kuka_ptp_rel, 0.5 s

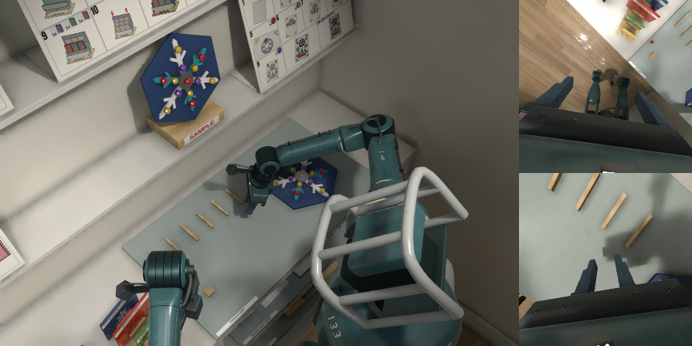R joints 43 80 -60 106 77 -61 5, 430 -411 64, 25 9 -96, 35 -94 1, 32. L joints 112 32 -77 99 -67 110 -107, 401 115 388, 0 0 -100, 0 -100 0, 110. Torso joints 366. Base. Camera 139 481 1354, 18 -61 -77, -96 -27 -1

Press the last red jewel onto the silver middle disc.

R: PTP_REL {A1 5.37, A2 -19.55, A3 -0.36, A4 0.59, A5 -9.96, A6 -12.06, A7 4.96}
L: PTP_REL {A1 0.05, A2 -0.01, A3 0.03, A4 -0.06, A5 0.04, A6 0.06, A7 -0.02}
